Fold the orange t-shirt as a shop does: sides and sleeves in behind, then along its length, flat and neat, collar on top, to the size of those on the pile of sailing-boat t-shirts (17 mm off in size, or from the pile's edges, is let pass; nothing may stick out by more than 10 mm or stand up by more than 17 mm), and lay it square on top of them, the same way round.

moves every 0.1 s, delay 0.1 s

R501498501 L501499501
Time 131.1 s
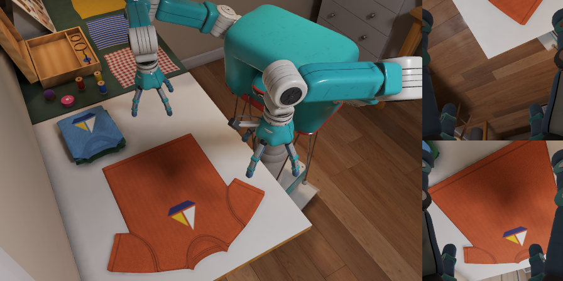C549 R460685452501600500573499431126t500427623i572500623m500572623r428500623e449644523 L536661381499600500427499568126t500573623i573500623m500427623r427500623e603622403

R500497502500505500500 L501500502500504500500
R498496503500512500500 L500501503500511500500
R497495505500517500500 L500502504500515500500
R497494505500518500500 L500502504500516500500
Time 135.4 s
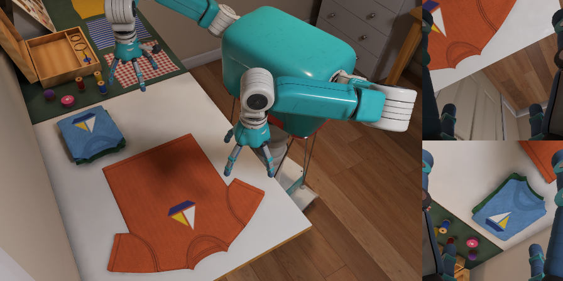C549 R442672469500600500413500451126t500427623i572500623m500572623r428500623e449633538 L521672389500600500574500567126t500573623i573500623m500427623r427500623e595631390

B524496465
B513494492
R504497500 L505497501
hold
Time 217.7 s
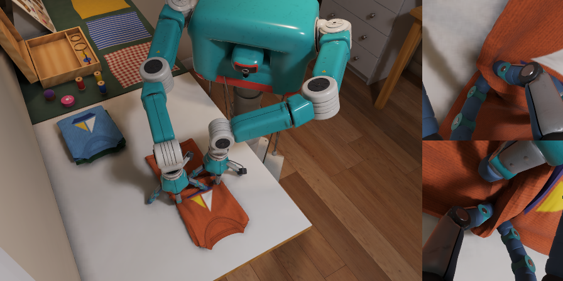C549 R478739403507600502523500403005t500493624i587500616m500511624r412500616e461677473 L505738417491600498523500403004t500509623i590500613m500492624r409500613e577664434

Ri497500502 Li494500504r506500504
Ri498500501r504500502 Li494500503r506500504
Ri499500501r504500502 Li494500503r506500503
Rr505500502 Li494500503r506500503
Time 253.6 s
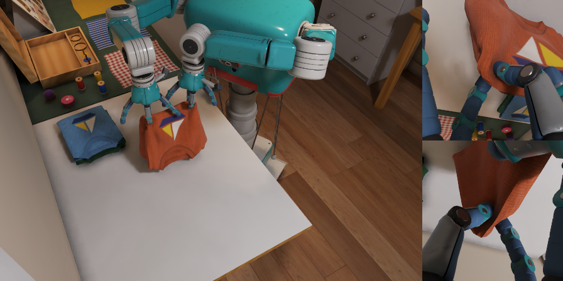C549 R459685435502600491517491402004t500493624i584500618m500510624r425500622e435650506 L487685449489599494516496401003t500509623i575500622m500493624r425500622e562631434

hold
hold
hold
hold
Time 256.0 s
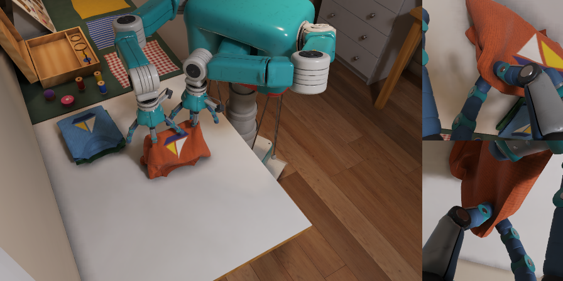C549 R461702431503600495519495402004t500493624i584500618m500510624r425500622e438658503 L489702446489599494517496402003t500509623i575500622m500493624r425500622e563639430

hold
R500498501
hold
L500498501
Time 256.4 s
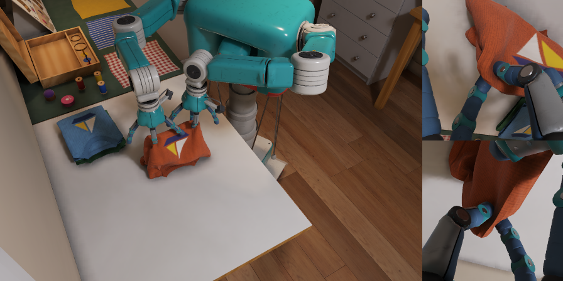C549 R461702431503600495519495402004t500493624i584500618m500510624r425500622e438658503 L489702446489599494518496402003t500509623i575500622m500493624r425500622e563639430

hold
hold
hold
hold
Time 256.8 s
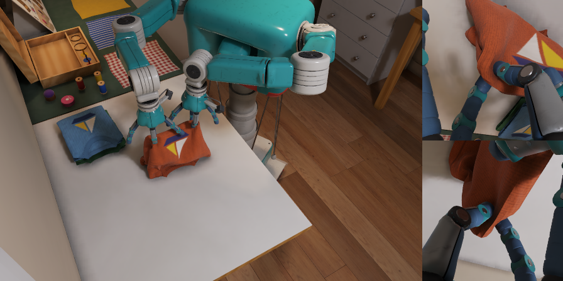C549 R461702431503600495519495402004t500493624i584500618m500510624r425500622e438659503 L489702446489599494518496402003t500509623i575500622m500493624r425500622e563639430

R501488505 L501489504500501500500
R501479509500502500500 L502479507500502500500
R501475511 L502475508500502500500
R501476512500503500500 L503476509500503500500
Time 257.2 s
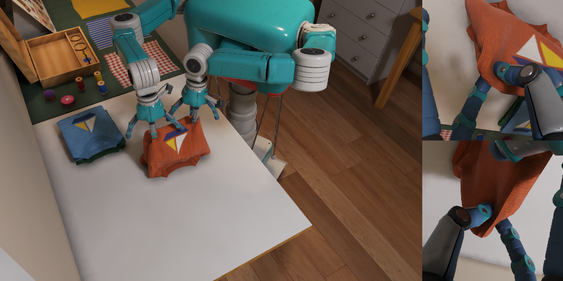C549 R461697433502600495517495402004t500493624i584500618m500510624r425500622e437657504 L489697447489599494516496401003t500509623i575500622m500493624r425500622e563637431

R503477515502505500500 L506477510501505500500
R506478521503507500500e492486507 L510478513502507500500
R508478524504508501500 L512478514503508500500
R508479525504509500500e492485509 L512480514503509499500e509491501
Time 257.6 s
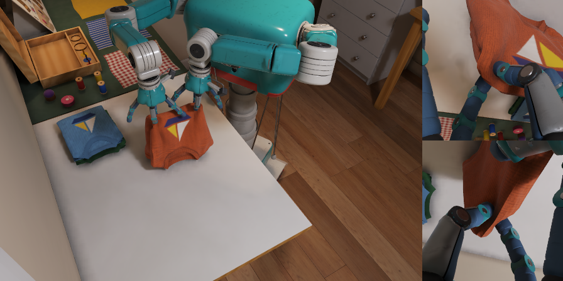C549 R463688441502600498509498400004t500493624i584500618m500510624r425500622e433651506 L492688452489599497508498400003t500509623i575500622m500493624r425500622e566633432

R511487527503511499500e488487511 L512487514503512499500
R513496530503514498500e485493512 L512495514503514499500
R514501530504515498500 L513500514503515498500
R514501530504516497500 L513500513502516498500
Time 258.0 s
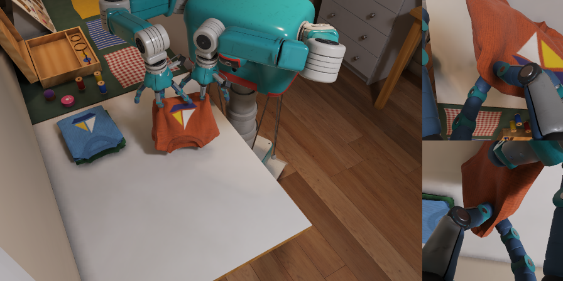C549 R468684452504600502491503400004t500493624i584500618m500510624r425500622e429646511 L497684458490599504489503401002t500509623i575500622m500493624r425500622e569631432

R515499531503516497500 L513500513502516499500
R515499532503516497500 L512499514503516499500
R515499531503516498500 L512499514503515498500
R514500530503516498500 L512499514503515498500
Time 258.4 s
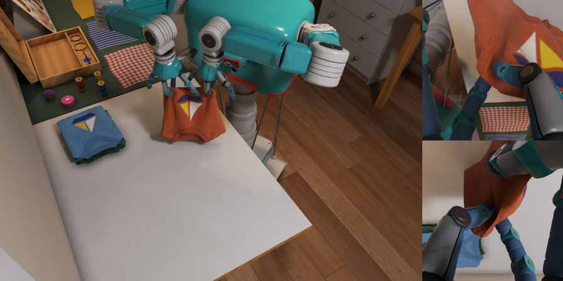C549 R474684466508599506468508406004t500493624i584500618m500510624r425500622e423647515 L502684464494599509466507406002t500509623i575500622m500493624r425500622e571633430

R514500530503515497500 L513500514502516498500
R514500531503515497500 L513500514502516498500
R515500531503516498500e492494510 L513499514503515498500
R514500531504516498500 L513499513503515499500
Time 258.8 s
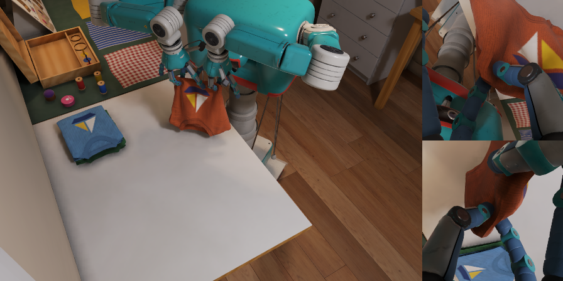C549 R480685479513599508448514416004t500493624i584500618m500510624r425500622e418647519 L508684470500599514445511417002t500508623i575500622m500493624r425500622e572634429

R514499531503516497500 L513499513503516499500
R515500530503515497500 L512500514503515498500
R514500527504509497500 L512501518503509497500
R514501524504503497500 L514502521503503497500
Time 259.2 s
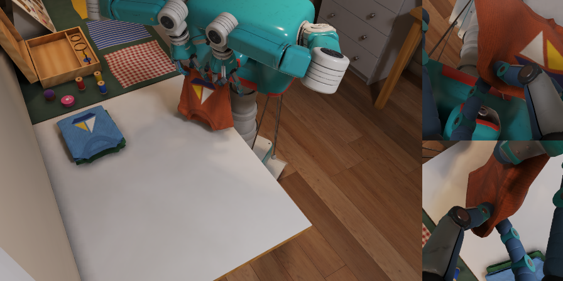C549 R486685492519598509431520430004t500493624i584500618m500510624r425500622e415645524 L513685476506598518429516432002t500508623i575500622m500493624r425500622e572636429

R513502523503500497500e499507499 L514502522503500497500
R513502522503499497500e498510498 L513502523503500497500
R513502523504499496500 L513502523503500496500
R513502521503499496500 L512501521503500496500
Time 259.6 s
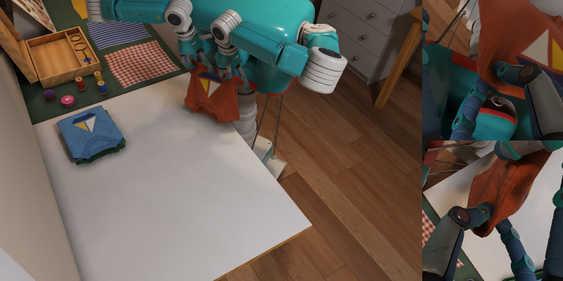C549 R491686500523596513432526431004t500493624i584500618m500510624r425500622e414647524 L518686484510597521429522433002t500508623i575500622m500493624r425500622e570636429

R508501513502500498500 L508500513502500498500
R503499505
L501499501
hold
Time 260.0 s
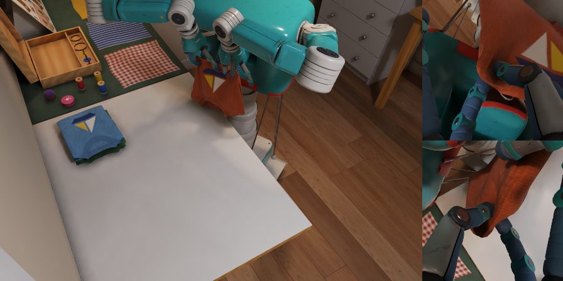C549 R495687506526595517433530432004t500493624i584500618m500510624r425500622e414648523 L522687490513596524430526434002t500508623i575500622m500493624r425500622e569636429

hold
hold
hold
hold
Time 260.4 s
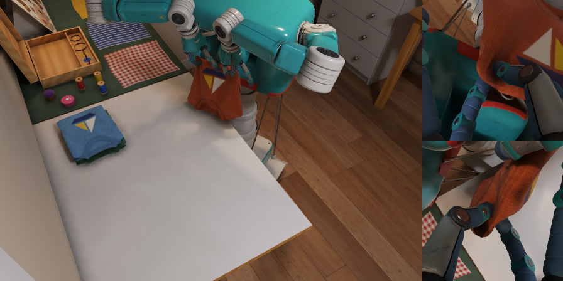C549 R495687506526595517433530432004t500493624i584500618m500510624r425500622e414648523 L522687490513596524430526434002t500508623i575500622m500493624r425500622e569636429

hold
hold
hold
hold
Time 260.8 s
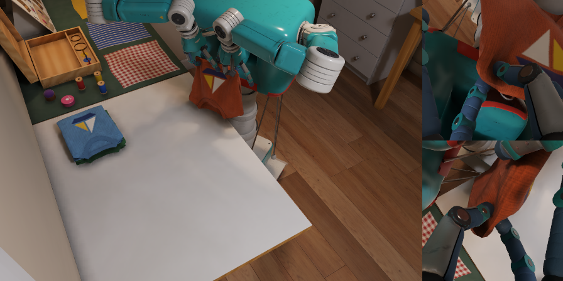C549 R495687506526595517433530432004t500493624i584500618m500510624r425500622e414648523 L522687490513596524430526434002t500508623i575500622m500493624r425500622e569636429

hold
hold
hold
hold
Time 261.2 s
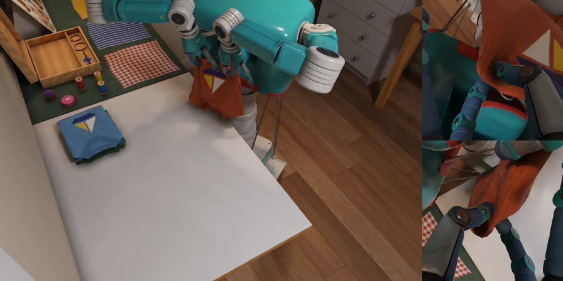C549 R495687506526595517433530432004t500493624i584500618m500510624r425500622e414648523 L522687490513596524430526434002t500508623i575500622m500493624r425500622e569636429

hold
hold
hold
hold
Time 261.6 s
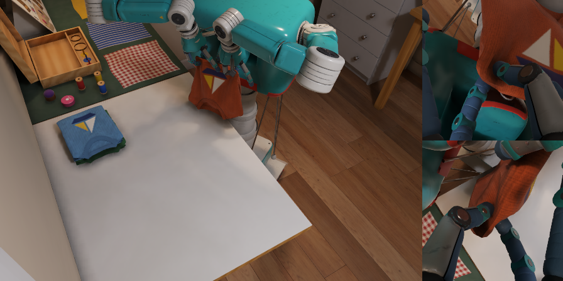C549 R495687506526595517433530432004t500493624i584500618m500510624r425500622e414648523 L522687490513596524430526434002t500508623i575500622m500493624r425500622e569636429

hold
hold
hold
hold
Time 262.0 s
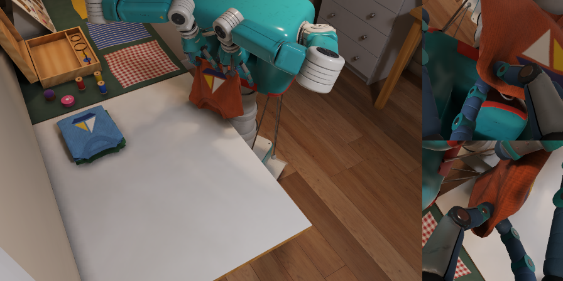C549 R495687506526595517433530432004t500493624i584500618m500510624r425500622e414648523 L522687490513596524430526434002t500508623i575500622m500493624r425500622e569636429

hold
hold
hold
hold
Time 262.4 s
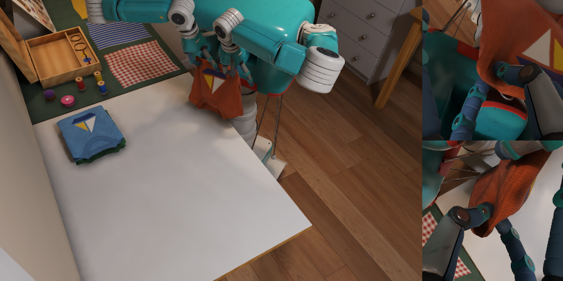C549 R495687506526595517433530432004t500493624i584500618m500510624r425500622e414648523 L522687490513596524430526434002t500508623i575500622m500493624r425500622e569636429

R503507504501499499500 L502506504502500499500
R503514505503499497500 L502514504503500497500
R494514491504499496500 L494515491503500497500
R485511475503500497500 L485511476503500497500
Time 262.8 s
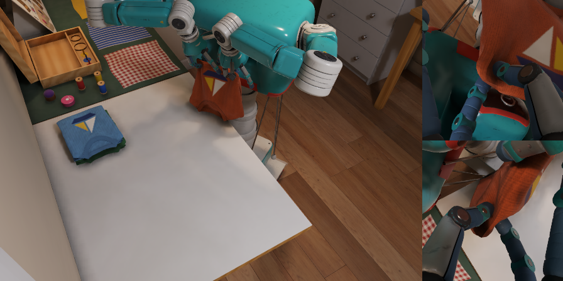C549 R495691507528594520435534432004t500493624i584500618m500510624r425500622e414651523 L522691490516595527431530435002t500508623i575500622m500493624r425500622e568638429

R482510470502500498500 L482509470503500497500
R483510471502500498500 L483509470502500498500
R483509473502499498500 L484509473501500499500
R483510472 L483510473501500498500
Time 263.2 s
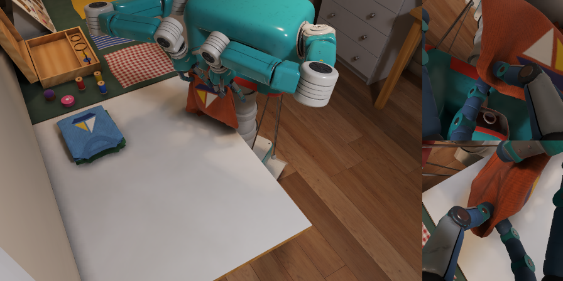C549 R488696494532592523437539433004t500493625i584500618m500510624r425500622e412657524 L514695477519593531432535436002t500508623i575500622m500493624r425500622e567645427

R482514471501500499500 L482515471502500498500
R482519469502500498500 L481519469502500499500
R481521468 L481522468501500499500
R481522468501500499500 L481522468501500499500
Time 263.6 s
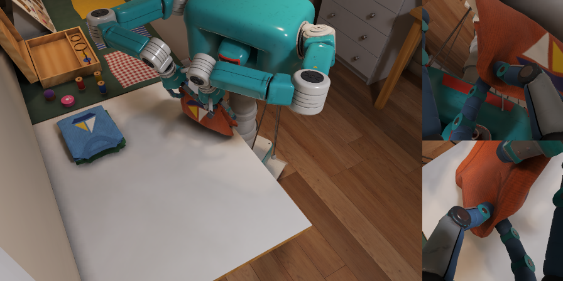C549 R480703481534590526438542434004t500493625i584500618m500510624r425500622e413663522 L506703464521592533433538437002t500508623i575500622m500493624r425500622e565652426

R483524472501500499500 L483525472501500499500
R485528475 L485528475501500499500
R486528476500500499500 L486528476
R487526478 L487526478500500500500
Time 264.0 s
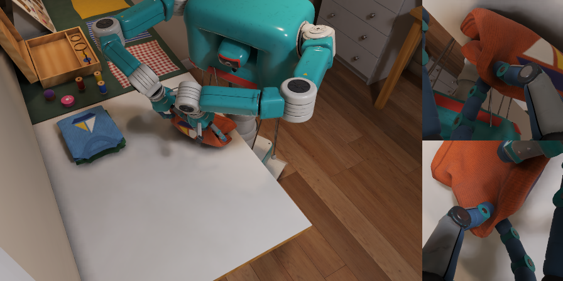C549 R472715468536589527439544434004t500493625i584500618m500510624r425500622e417670518 L499715452523591535434541437002t500508623i575500622m500493624r425500622e559659427

R492516487500499500500 L492516487
L498505497500500500500
hold
R501498501
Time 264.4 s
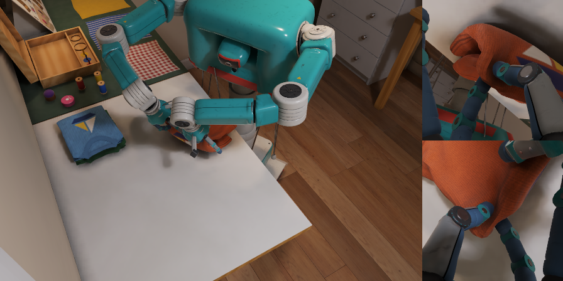C549 R469721463536589528440545434004t500493625i584500618m500510624r425500622e420674515 L496721447524591535434541438002t500508623i575500622m500492624r425500622e555664429

L500498500
hold
hold
hold
hold
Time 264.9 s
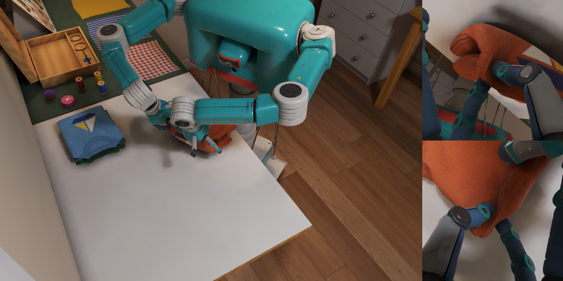C549 R469721463536589528440545434004t500493625i584500618m500510624r425500622e420674515 L496721447523591535434541438002t500508623i575500622m500492624r425500622e555664429

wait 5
R496507494 L496507494
R492515486 L492516487
R490519483 L490520484
R490518484 L491519484
